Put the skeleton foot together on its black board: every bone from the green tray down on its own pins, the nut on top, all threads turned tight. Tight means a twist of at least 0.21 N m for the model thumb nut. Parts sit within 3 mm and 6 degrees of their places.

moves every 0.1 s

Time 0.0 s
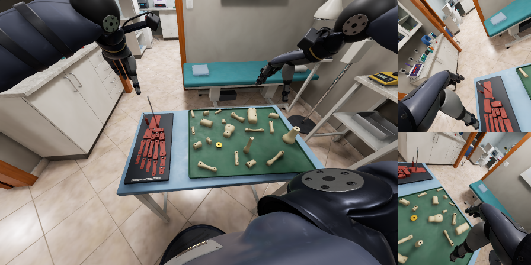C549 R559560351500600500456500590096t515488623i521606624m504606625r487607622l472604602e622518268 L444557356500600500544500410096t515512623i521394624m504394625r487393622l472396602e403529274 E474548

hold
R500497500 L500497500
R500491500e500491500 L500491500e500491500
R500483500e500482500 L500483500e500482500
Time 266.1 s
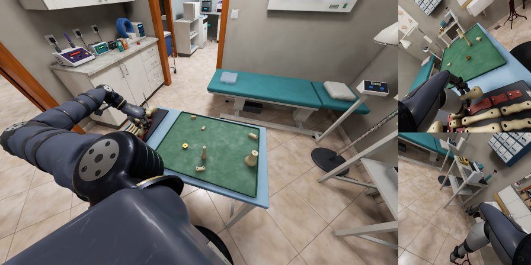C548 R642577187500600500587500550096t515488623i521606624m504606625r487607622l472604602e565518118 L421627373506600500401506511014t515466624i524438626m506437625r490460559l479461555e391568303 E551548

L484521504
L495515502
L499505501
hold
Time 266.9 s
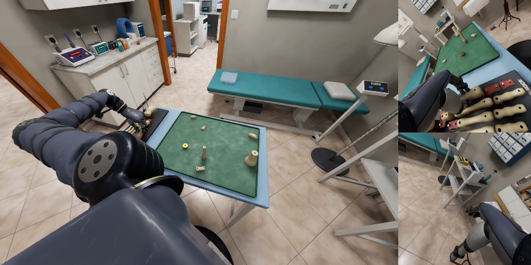C548 R642577187500600500587500550096t515488623i521606624m504606625r487607622l472604602e565518119 L418634374504600497401505513014t515466624i524438626m506437625r490460559l479461555e392569307 E551548

L500504501
L500504500
L500503499
hold
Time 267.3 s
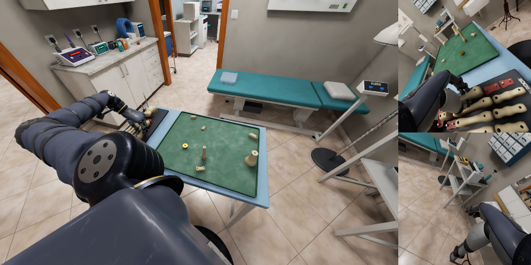C548 R642577187500600500587500550096t515488623i521606624m504606625r487607622l472604602e565518118 L418636374504600496401505513014t515466624i524438626m506437625r490460559l479461555e393569308 E551548

hold
L500500500
hold
L500500500t501494498i500503499m500503499
Lt500498500i500501500m500501500
Lt500501500i500499500m500499500
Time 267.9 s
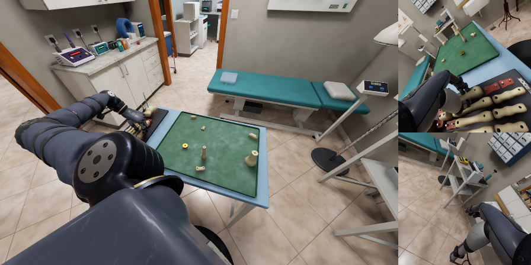C548 R642578187500600500587500550096t515488623i521606624m504606625r487607622l472604602e565518118 L418636374504600496401505513015t515467625i524438626m506437626r490460559l479461555e393569308 E551548

Lt500502500i500498500m500498500
Lt500503500i500496500m500496500
Lt500505500i500495500r500500501l500500501
Lm500499500r500500502
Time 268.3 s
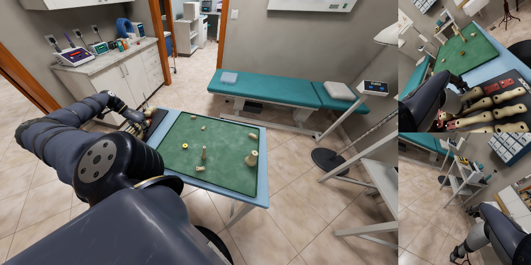C548 R642578187500600500587500550096t515488623i521606624m504606625r487607622l472604602e565518118 L418636374504600496401505513021t515469624i524434626m506433626r490460560l479461556e393569308 E551548

Lt500505500
L499500500
L499496500t500505501
L499491500t500505501
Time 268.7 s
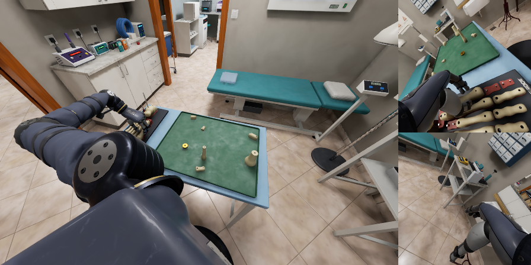C548 R642578187500600500587500550096t515488623i521606624m504606625r487607622l472604602e565518118 L418635374504600496401505513023t515471624i524433626m506434625r490460561l479461556e393569307 E551548

L500489500t500505501
L500488500t500501500r500500501l500500501
L500486500t500498500i500501500r500500502l500500502
L500485500
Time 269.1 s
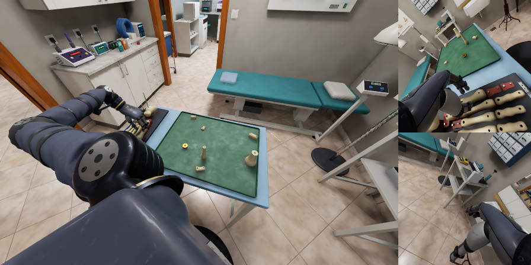C548 R642578187500600500587500550096t515488623i521606624m504606625r487607622l472604602e565518118 L418629374504600497401505513025t515474625i524433626m506434625r490460563l478461558e392567307 E551548

L501484500i500501499r500500502l500500502
R500500499 L501484500r500500502
L501490500
Lr500500502
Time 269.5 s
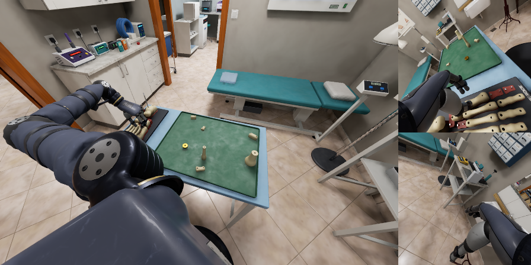C548 R642578187500600500587500550096t515488623i521606624m504606625r487607622l472604602e565518118 L418624374504600496401504513024t515472625i524434625m506434625r490460565l478461559e391566306 E551548

hold
L500500500r500499501
R500500501
Lt500504501i499494502m500504498
Lt500516502i498481503m499516486
L499500500t500530501i494470501m499523467
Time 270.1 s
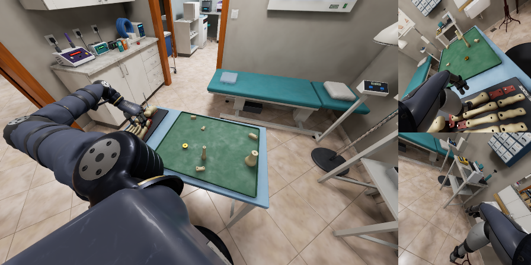C548 R642578187500600500587500550096t515488623i521606624m504606625r487607622l472604602e565518118 L418624374504600496401505513029t515477626i523426627m506440622r490460566l478461559e391565306 E551548

Lt500532498i495469497m500518456
Lt500525496i494479495m501507468
Li496490497m501501485
Lm500500495
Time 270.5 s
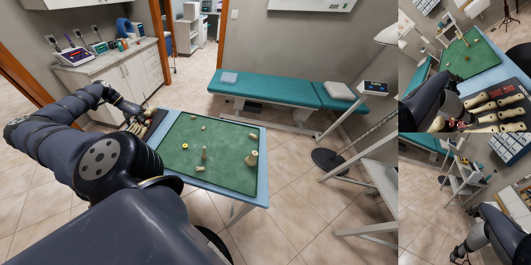C548 R642578187500600500587500550096t515488623i521606624m504606625r487607622l472604602e565518118 L418624374504600496401505513066t515509624i517398625m506457579r490460566l478461559e391565306 E551548

Lm500499496
hold
Lm500499498
hold
Lt500495501i499505501
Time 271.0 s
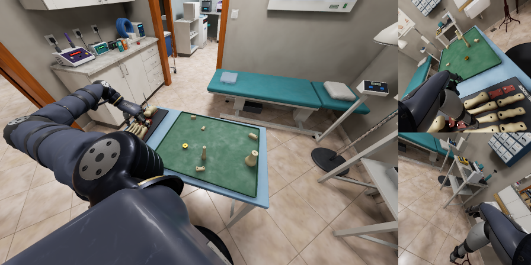C548 R642578187500600500587500550096t515488623i521606624m504606625r487607622l472604602e565518118 L418624374504600496401505513072t515512623i515394624m506456575r490460566l478461559e391565306 E551548

L503499501t500489502i499515502
L508498503t500485501i500517501
L511498505500499500500t500487500i500513500
L511499506t500490500i500511500
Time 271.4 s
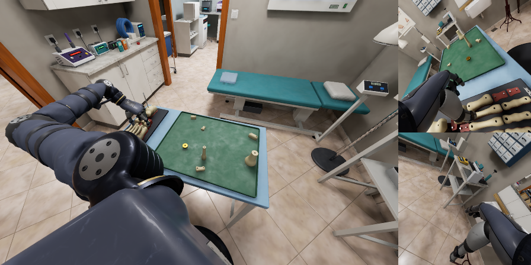C548 R642578187500600500587500550096t515488623i521606624m504606625r487607622l472604602e565518118 L421623375504600496401505512046t515496624i515413625m506456574r490460566l478461559e392565307 E551548

L513501507t500488500i500512500
L516502509501499501500t500497500i500502500
L522502512t501493500i501505500m500500498r500500498l501500499
L528502515501498500500t500498500i500503500m501500500r499500500l501500500e507502514
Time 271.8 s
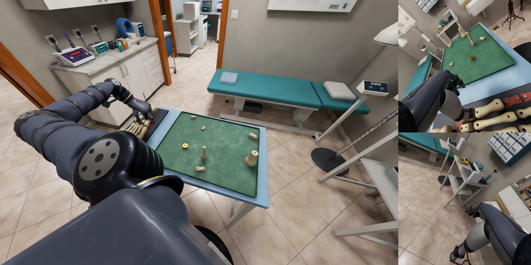C548 R642578187500600500587500550096t515488623i521606624m504606625r487607622l472604602e565518119 L430624380503600497401504511035t515488625i515420625m506456574r490460565l479461559e394565311 E551548

R500500500 L537503520501498500500t500497500m500500501e511501521
L545504524500498501500t500497500m500500501r500500501l500500501e516497528
L550505527501497501500t500496500
L551505528501497501500t500498500i500503500
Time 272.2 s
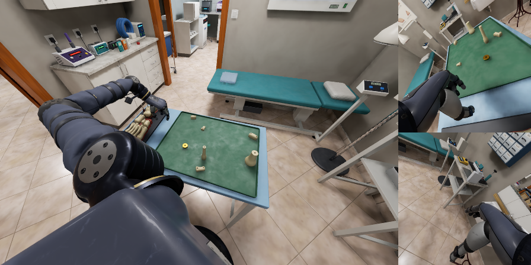C548 R642577187500600500587500550096t515488623i521606624m504606625r487607622l472604602e565518118 L449626391502600498400502507029t515484625i515423625m506456574r490460566l479461560e400564322 E551548

L551504527501497501500i500501500
L551504528501497500500t500499500
L551504528502497500500i500499500
L551505528502497501500
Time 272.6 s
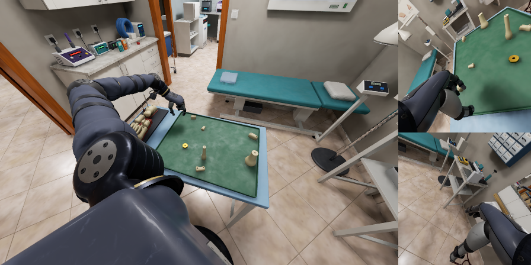C548 R642577187500600500587500550096t515488623i521606624m504606625r487607622l472604602e565518118 L471627403501600499400501503028t515483625i515424625m506456574r490460566l479461560e413557338 E551548

Re500499500 L549505527501497501500e542489531
L546505525
L535511518501498500500
L522514511
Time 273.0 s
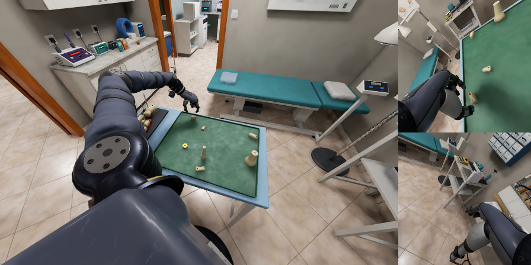C548 R642578187500600500587500550096t515488623i521606624m504606625r487607622l472604602e565518118 L488631412500600500400500500028t515483625i515424625m506456574r490460566l479461560e431554349 E551548

L507512504
hold
L499500500
hold
hold
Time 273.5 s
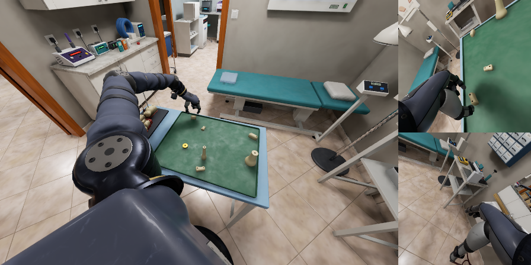C548 R642577187500600500587500550096t515488623i521606624m504606625r487607622l472604602e565518118 L489633413500600500400500500028t515483625i515424625m506456574r490460566l479461560e434555351 E551548

L500504500
L500510500
L500513500e504507501
L500512500e503510502
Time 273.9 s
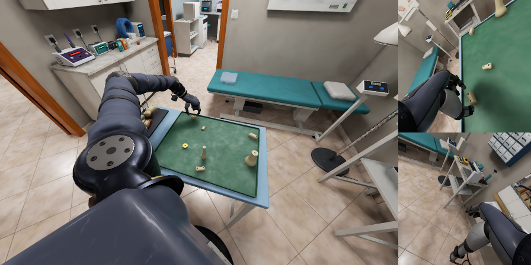C548 R642578187500600500587500550096t515488623i521606624m504606625r487607622l472604602e565518118 L489637413500600500400500500028t515483625i515424625m506456574r490460566l479461560e435557351 E551548

L500511500
L500509500
L500506500
hold
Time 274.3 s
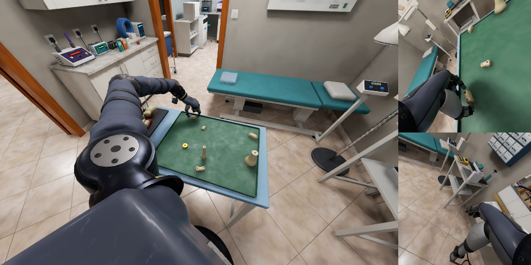C548 R642577187500600500587500550096t515488623i521606624m504606625r487607622l472604602e565518118 L489640413500600500400500500028t515483625i515424625m506456574r490460566l479461560e436559351 E551548

hold
hold
Lt500494500i500505500
hold
Li500505500
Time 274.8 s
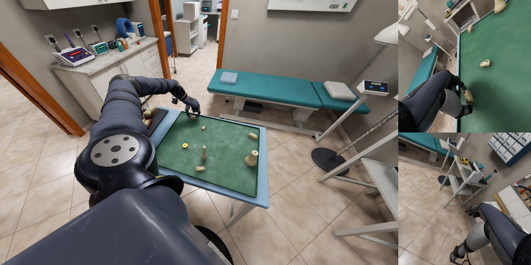C548 R642577187500600500587500550096t515488623i521606624m504606625r487607622l472604602e565518118 L489640413500600500400500500021t515478625i515428625m506456574r490460566l479461560e436559351 E551548

Lt500495500i500505500
Lt500495500i500505500
Lt500499500i500501500
Lt500496499i501505499m500500499r500500499l500500499
Lt500493498i501508498m500500497r500500497l500500497
Ll501500497
